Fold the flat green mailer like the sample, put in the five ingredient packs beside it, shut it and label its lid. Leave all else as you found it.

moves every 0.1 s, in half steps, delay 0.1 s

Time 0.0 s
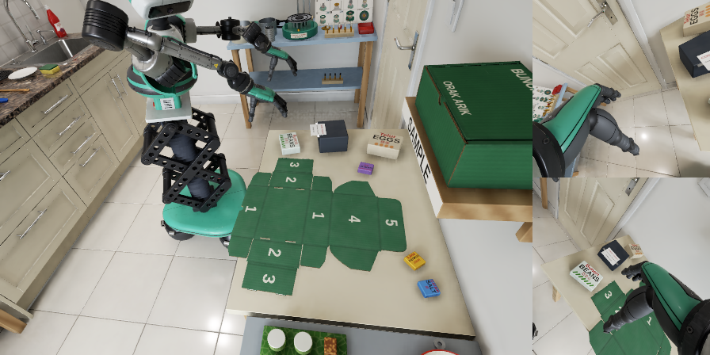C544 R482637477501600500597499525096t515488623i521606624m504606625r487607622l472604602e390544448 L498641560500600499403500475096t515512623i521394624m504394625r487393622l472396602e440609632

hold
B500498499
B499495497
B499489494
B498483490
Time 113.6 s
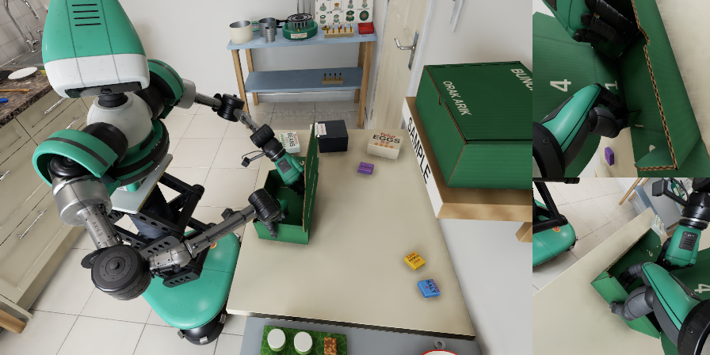C544 R484680386514598488498512599035t517524624i523577625m506571624r490542560l478540554e410626324 L507679427549584523471490595000t515461623i524448624m506450625r490457556l478458551e444648515

R502504502488502500500m500499500
R502508502488502500500t499504499
R502512502488502500500t498501500i500499500m501501501r500499506l501499505
R500516502486502500500t498505499i500498499m501499500r500499504l501499504
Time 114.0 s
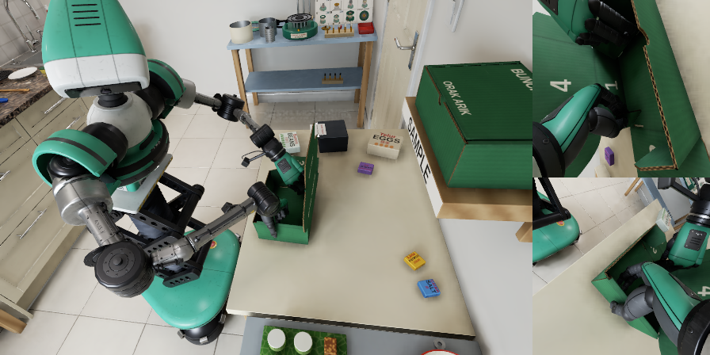C544 R484680386514597479499521598034t517525624i524576625m506571624r490542560l478540555e412625325 L507679427549584523471490595000t515461623i523448625m506450625r490457556l478458551e444648515

R500520502486502500500t499507499i500497500m500498500r500500499l501500500
R502518502488500500500m500497499r500500497
R502512500492500499500r500500497
Rt500505499i500499500m500499500r500500497l501501498
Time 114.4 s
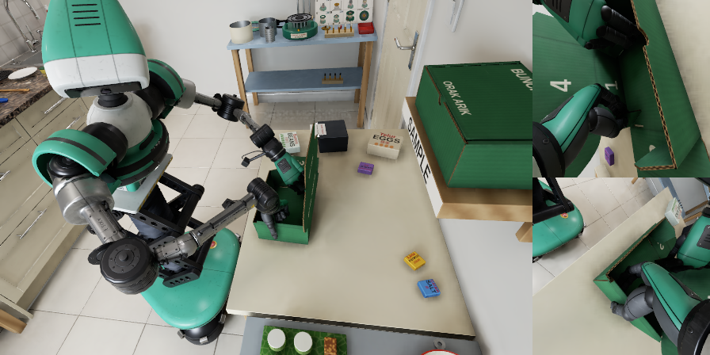C544 R484683386514594471500530596033t516524624i524574625m506570624r490541561l479540556e414625327 L507679427549584523471490595000t515461623i523448625m506450625r490457556l478458551e444648515

Rt500504500i500500499l500501498
Rt500503500i500501500m499500500r500501498
Rt501509499i500498500m500498500r500501500
R501506496t502520494i499491499m500493497
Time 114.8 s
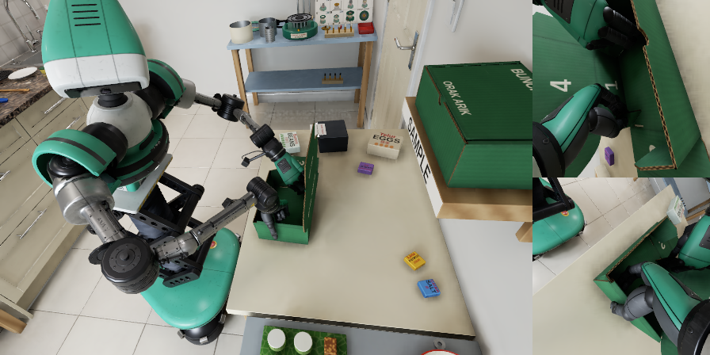C544 R484683386515594470501530595034t516524624i524575625m506570625r490541559l479540554e414625327 L507679427549584523471490595000t515461623i523448624m506450625r490457556l478458551e444648515

R501504494t503531489i499485497m500487495
R501502494t503531487i499483496m499485494r500501498l500501498
R501500496502500502500t503529488i498482496m499483493
R501496496506500501500t504527489m499482493r500501498
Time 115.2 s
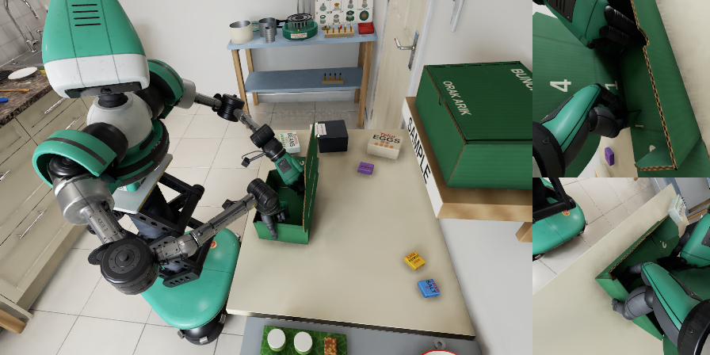C544 R484683385514594470500530595025t516532622i524573625m506569625r490542558l478541553e413625326 L507679427549584523471490595000t515461623i523448625m506450625r490457556l478458551e444648515

R501494496508498499500t504526490r499501498l500500499e493494491
R501494494510498499500i499483496
R501494494510498501500t504527489i499481495m499481491
R501496494510498501500
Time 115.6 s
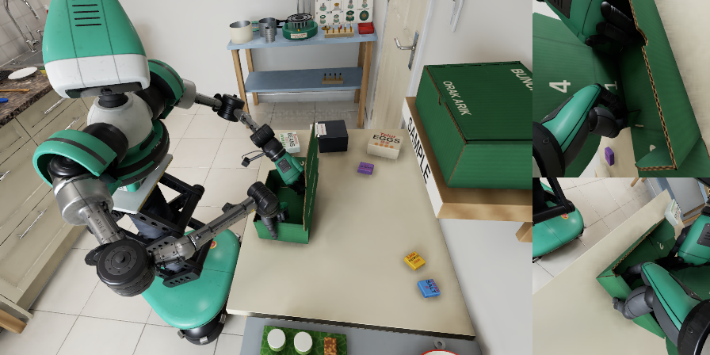C544 R484683384514596476499524597022t516534622i523573625m506569626r490543556l478541551e412625325 L507679427549584523471491595000t515461623i523448625m506451625r490457556l478458551e444648515

R501496494510500501500
R501496494508500501500
R499496494508500501500
R500496496
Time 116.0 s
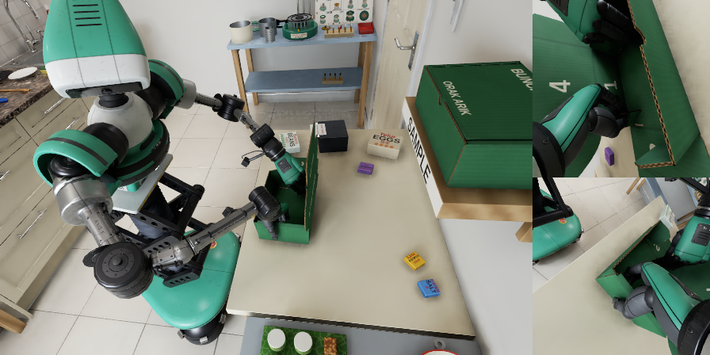C544 R484683384514597481498520598021t517533622i523571625m505568626r489544556l478541551e411625324 L507679427549584523472491595000t515461623i523448624m506450625r490457556l478458551e444648515

Rt504527489m500481490
hold
hold
hold
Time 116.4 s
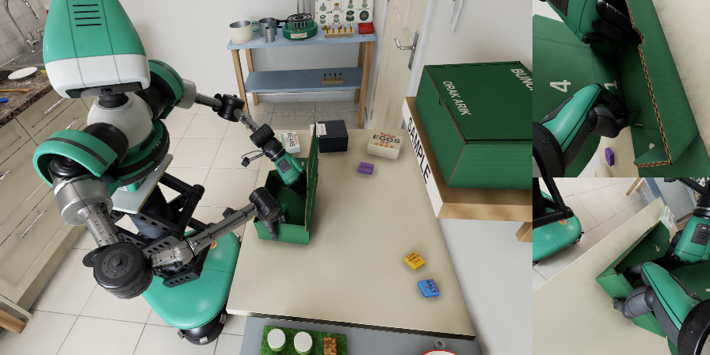C544 R484682383514597481498519598021t517533623i523571625m506567626r489544556l478541551e411625324 L507678427549584523472491595000t515461623i523448624m506450625r490457556l478458551e444648515

R498496500510500499500
R498494500512500500500
R500492502514500500500
R500492502514500500500
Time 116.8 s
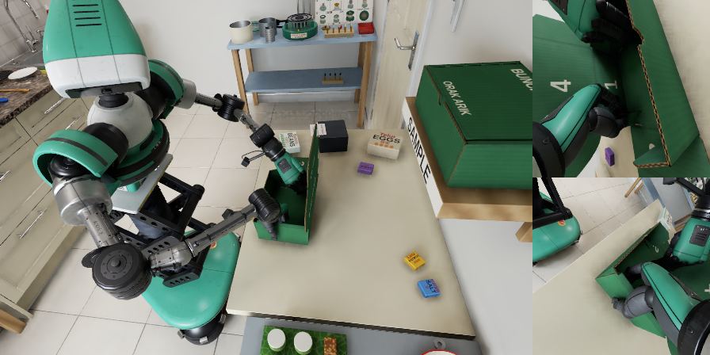C544 R484682384514598483498517599021t518533623i523571625m506567626r489544556l478541551e410625324 L507678427549584523472491595000t514461623i523449624m506450625r490457556l478458551e444648515

R500492502512500499500
hold
R502494500508500499500
hold
